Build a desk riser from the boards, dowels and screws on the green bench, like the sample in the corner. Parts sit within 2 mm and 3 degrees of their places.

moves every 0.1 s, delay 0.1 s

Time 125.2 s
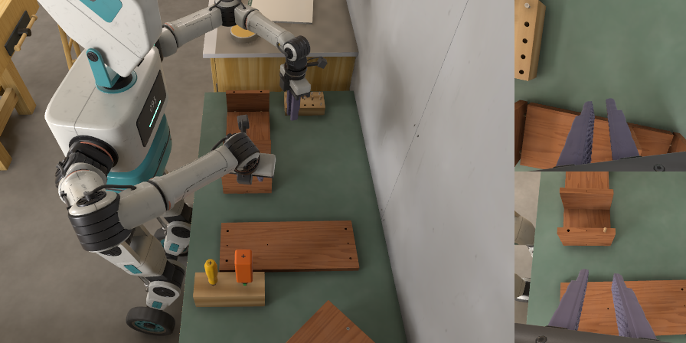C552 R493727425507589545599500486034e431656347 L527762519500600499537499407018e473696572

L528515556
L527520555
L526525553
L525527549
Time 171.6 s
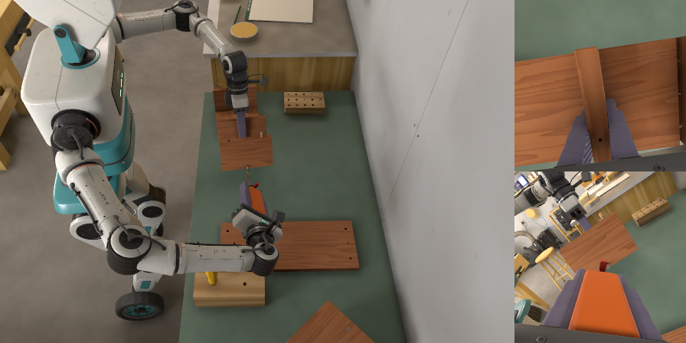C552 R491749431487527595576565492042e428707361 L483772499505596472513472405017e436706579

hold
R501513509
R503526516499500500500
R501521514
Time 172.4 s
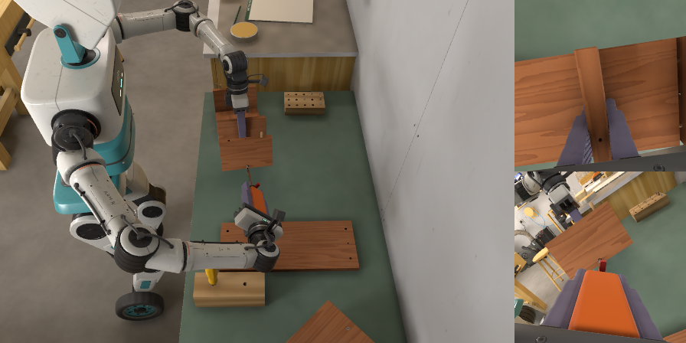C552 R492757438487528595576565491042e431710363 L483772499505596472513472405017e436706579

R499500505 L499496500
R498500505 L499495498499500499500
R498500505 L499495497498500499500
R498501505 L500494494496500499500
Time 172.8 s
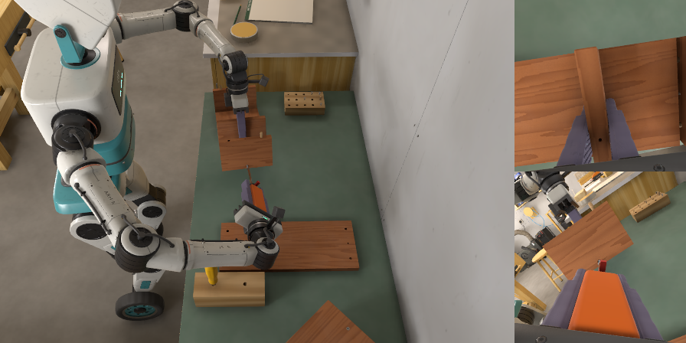C552 R492757440488528595576565491042e431710363 L483772499505596472513472405017e436706579

R497501507500499500500 L500493491495501499500
R497501509 L499493488494501499500
R496501510 L499492486493501498500
R496501512501499501500 L499491486492501498500
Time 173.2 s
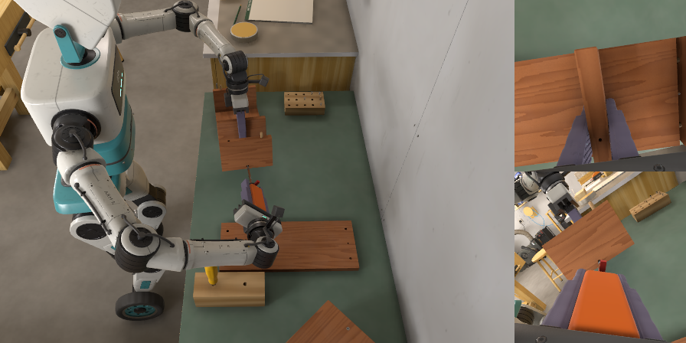C552 R491758440487528595576565491042e431710364 L483772498505596472513471405017e436706579

L499490485
R496502513e505499503 L499491484
R496502514 L500491483491501498500
R495502515 L499490482
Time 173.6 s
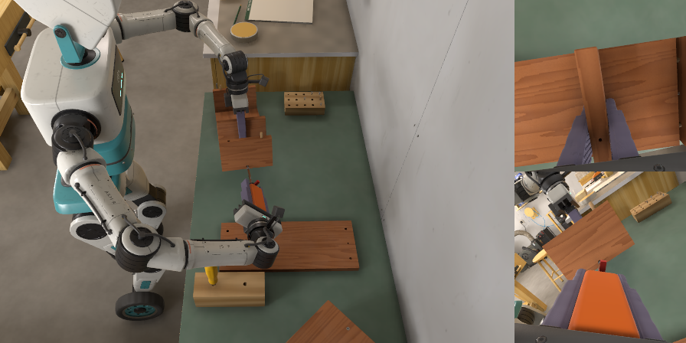C552 R491758440487527595576565492042e432710364 L483772498505596472513471405017e436706579

R495501515500498501500
R495502516 L499490481490502498500
R495502516 L499489480
hold
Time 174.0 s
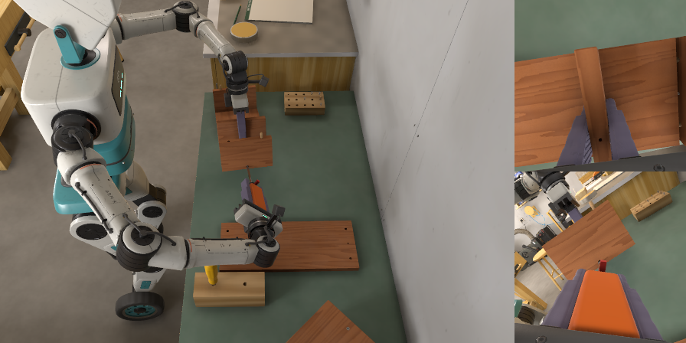C552 R491758441487528595576565492042e432709364 L483772498505596472513471405017e436706579

hold
hold
R495502515
R495502516
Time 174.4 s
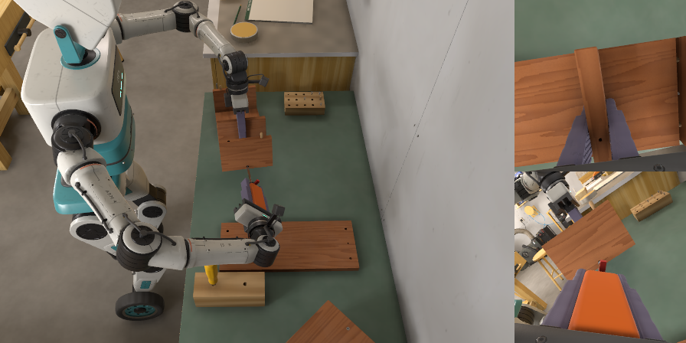C552 R491758441487528595576565492042e432710364 L483772498505596472513471405018e436706579

R495503517
R494503517
R494503518
hold
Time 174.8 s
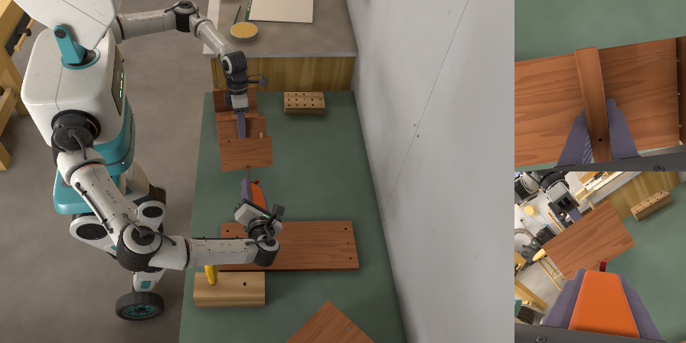C552 R491758442487528595576565492042e432710364 L483772498505596472513471405018e436706579

R495503518
R495503518
R495503518
R494503518
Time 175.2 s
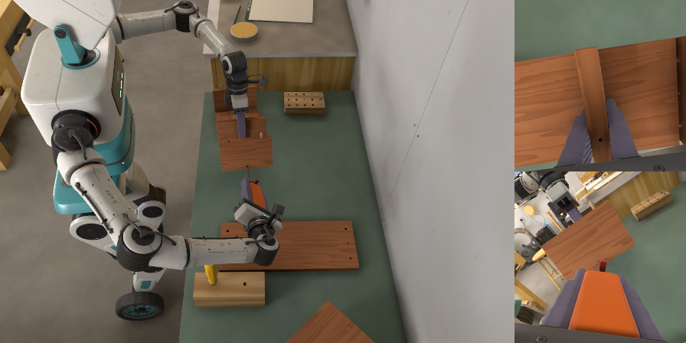C552 R491758442487528595576564492042e432710364 L483772498505596472513471405018e436706579

R494503518
R494502518
R495502519
hold
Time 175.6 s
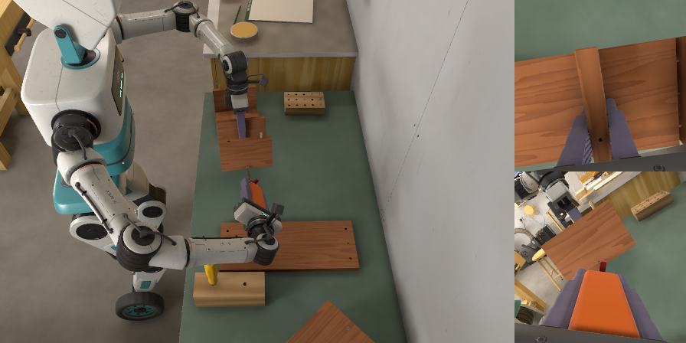C552 R491758443487528595576564491042e432710364 L483772498505596472513471405018e436706579

R495503518
R494503518
R494503518
hold
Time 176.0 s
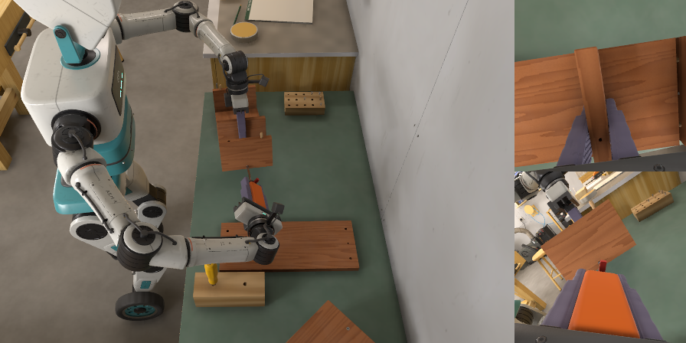C552 R491759443487528595576564492042e432710364 L483772499505596472513472405018e436706579

R494502519
hold
hold
hold
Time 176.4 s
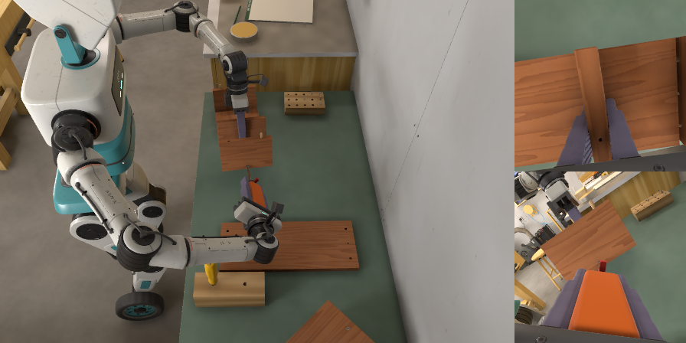C552 R491759443487529595576564491042e432710364 L483772499505596472513472405018e436706579

hold
hold
hold
hold
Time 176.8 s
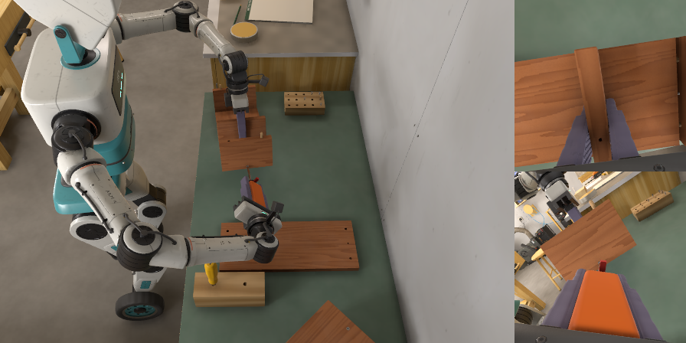C552 R491759444487529595576564491042e432710364 L483772499505596472513471405018e436706579

R494503517
R494503518
R494503519
hold
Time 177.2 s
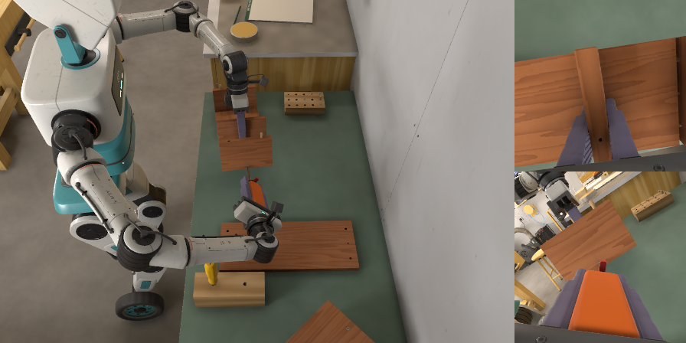C552 R491759444487528595576564492042e432710364 L483772499505596472513472405018e436706579

hold
R494502519
hold
R494503519
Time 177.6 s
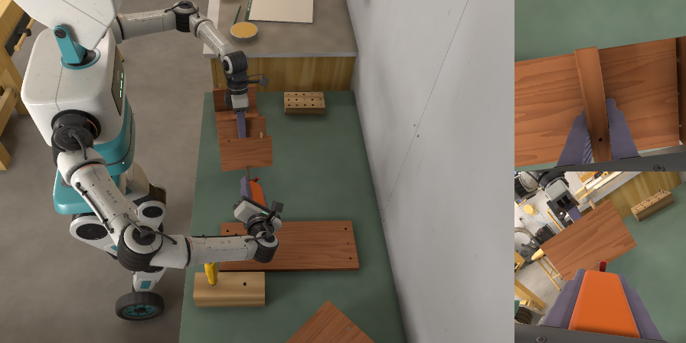C552 R491759444487528595577564492042e432710364 L483772499504596472513472405018e436706579

hold
hold
R495502519
hold
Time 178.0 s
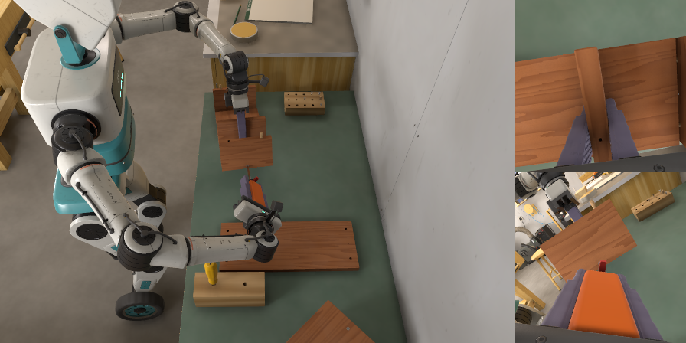C552 R491759445487528595577564492042e432710364 L483772499504596472513472405018e436706579

R494502519
hold
hold
R494503519
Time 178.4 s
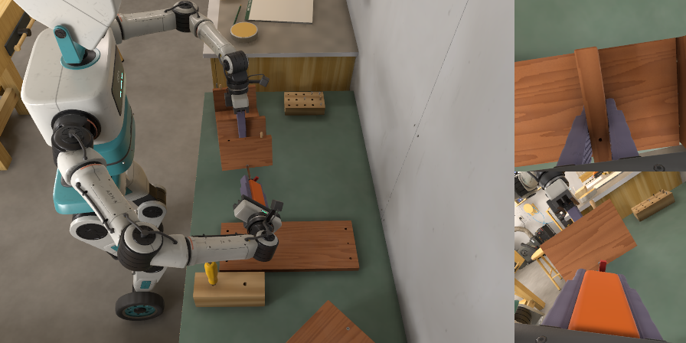C552 R491759445486529595577564492042e433710364 L483772499504596472513472405018e436706579

hold
hold
hold
hold
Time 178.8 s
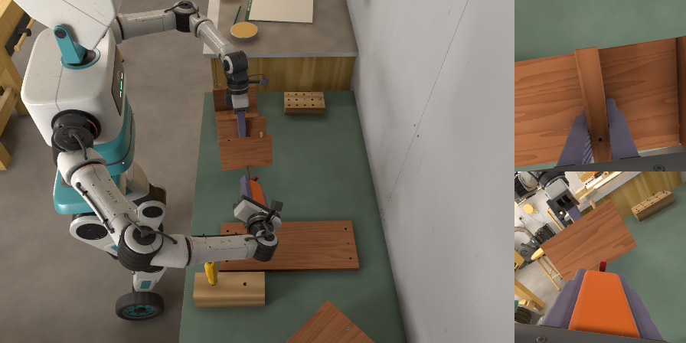C552 R491759445487529595577564492042e433710365 L483772499504596472513472405018e436706579

hold
R494502518
R494502519
hold
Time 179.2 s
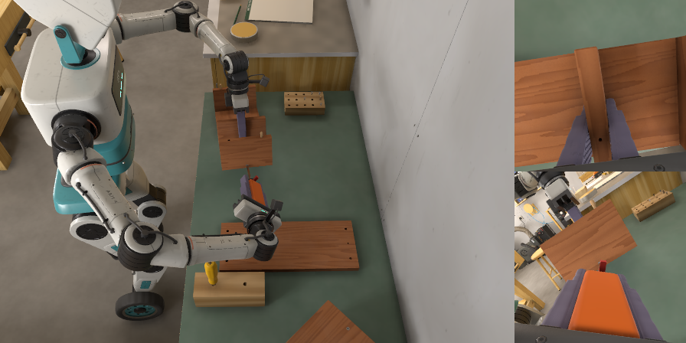C552 R491759446487529595577563492042e433710365 L483772499504596472513472405018e436706579

hold
R494502519
hold
hold
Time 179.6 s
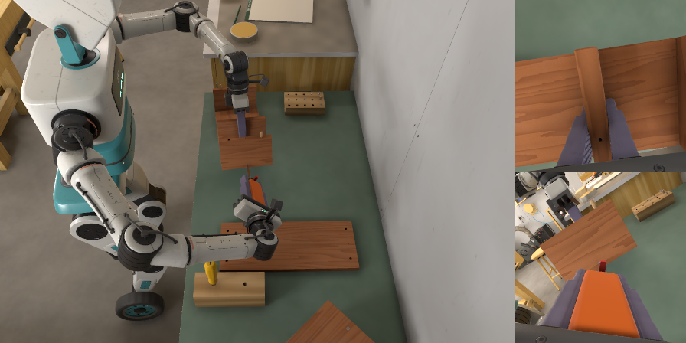C552 R491759446487529595577563492042e433710365 L483772499504596472513472405018e436706579

hold
hold
hold
R494502518
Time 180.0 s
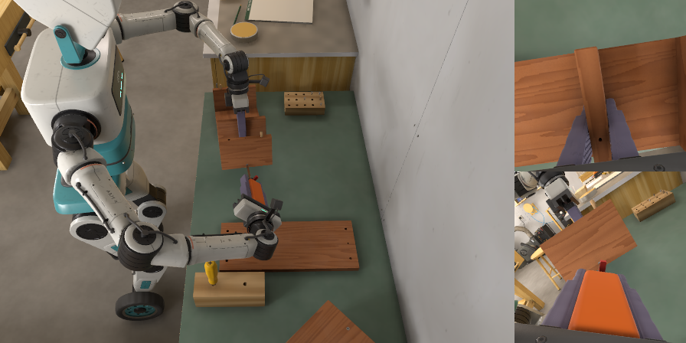C552 R491759446487529595577563492042e433710365 L483772499504596472513472405018e436706579

R494503519
hold
hold
hold
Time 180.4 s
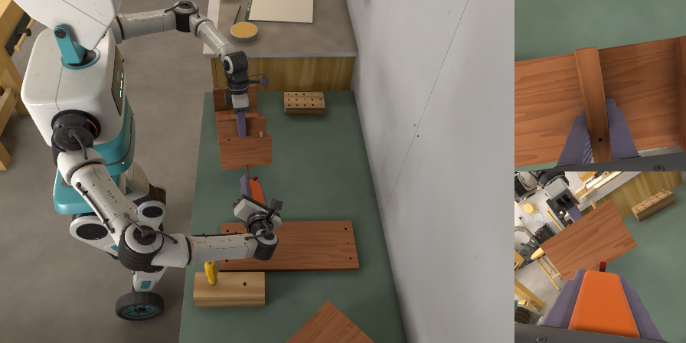C552 R491760446486529595577563492042e433710365 L483772499504596472513472405018e436706579

R494502519
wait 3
R495502517 L500489479
R495501515501500502500 L500489481491501497500
R496501511 L500490484492501497500
R497501507500500501500 L500492488494501498500
R499499500 L500493492496501498500
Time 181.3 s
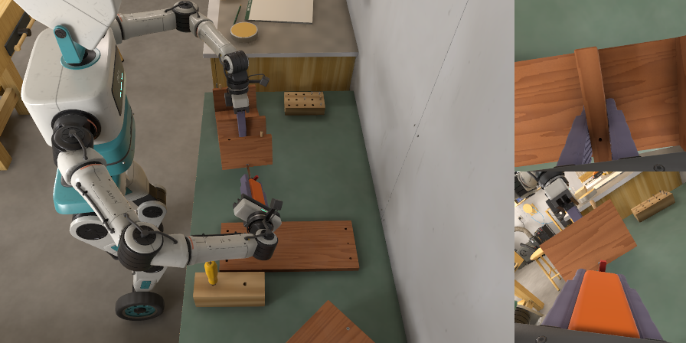C552 R491759446487528595577563492042e433710365 L483772499504596472514472405018e436706579

R500498493499500501500 L500494496498500498500
R501496487 L499496499499500499500
R502496482 L499496502500500500500
R502494483 L499492503
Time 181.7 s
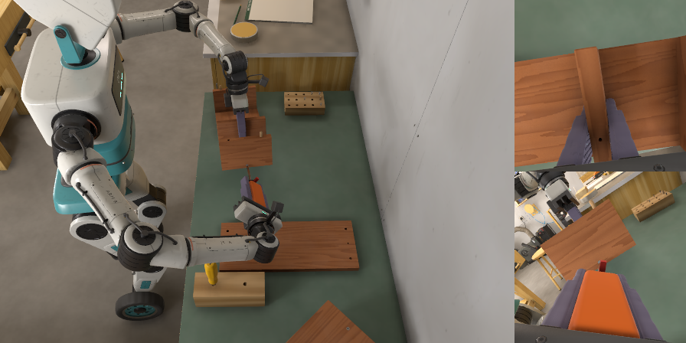C552 R491759443486529595577564492042e432710364 L483771498505596472513471405017e436706579

R501495487 L499485504
R501496493 L495472508
R500498497 L490460513503500500500
L486452519
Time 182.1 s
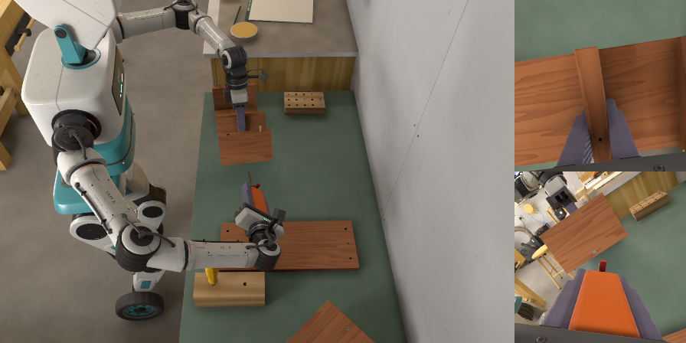C552 R492757437487529595577564491042e432709364 L482766500505595470513469406017e435704582

L483450523e488474519
L481449525e485475521
L481449525e486476517
L481448525e485476516
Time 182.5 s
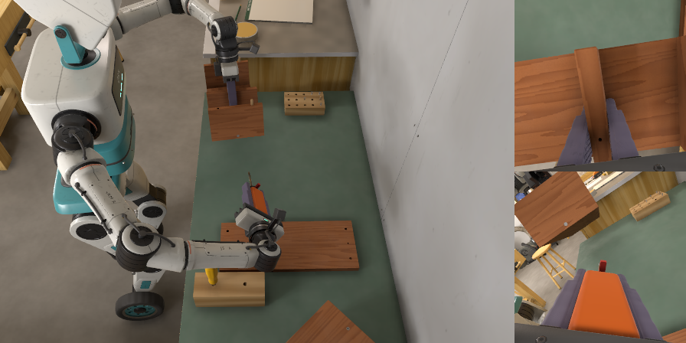C552 R492757437487529595577564492042e432709364 L476746509506595471513470405017e430695590

L482449525e484477515
L482450524e484478513
L483453523e486480510
L487462518e489484507
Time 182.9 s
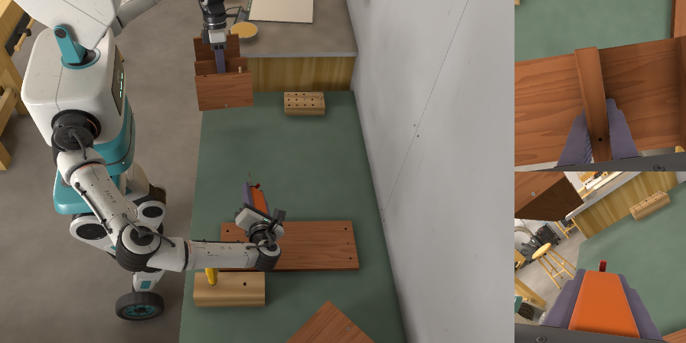C552 R492757437486529595577564492042e432710364 L468725520506595471513470405017e423686597

L491474512e493489504
L496486506e497494501
L499493502e500496499
Le501497499
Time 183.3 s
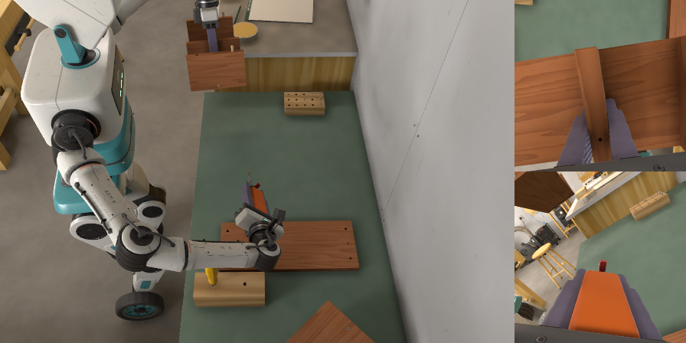C552 R492757437487529595577564492042e432709364 L464714525506595471513470405017e419681600

hold
hold
hold
B500500503
L499496501503500500500 B501500510
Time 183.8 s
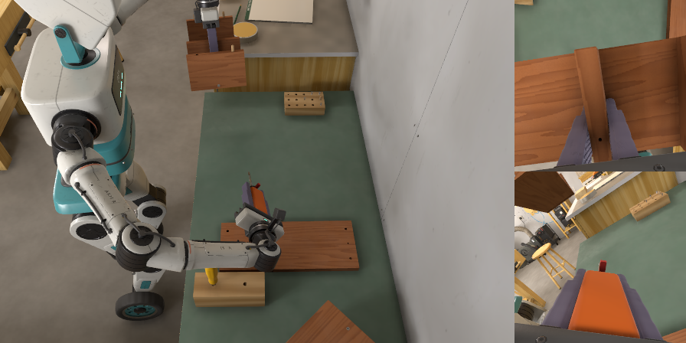C552 R492757437487529595577564492042e432709364 L464714525505596471513470405017e419681599

B503500519
B505500530
R500499501 L499496502 B506500540
B507500548
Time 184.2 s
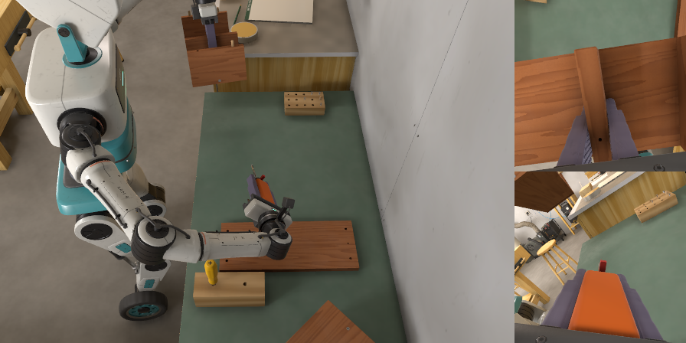C552 R497757447480529594577564497042e439709368 L462714532508596472520471406017e414681602

B508501556
R500499500 L498496501 B509501563
B510501568
B511500572
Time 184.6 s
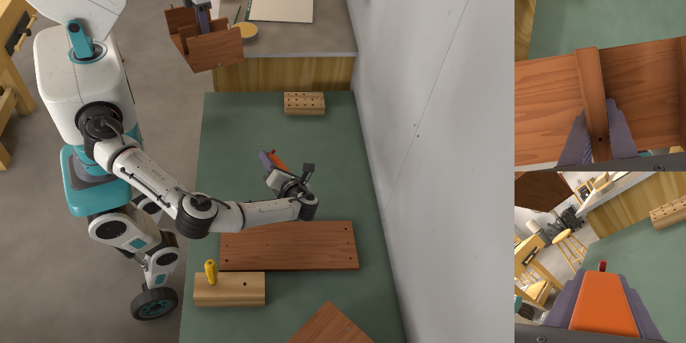C552 R504757473463529588576564511042e461709384 L455714550512596474537471411017e396681610

B511500576
B511501578
R499499500 L498496501 B511501578
B511501577
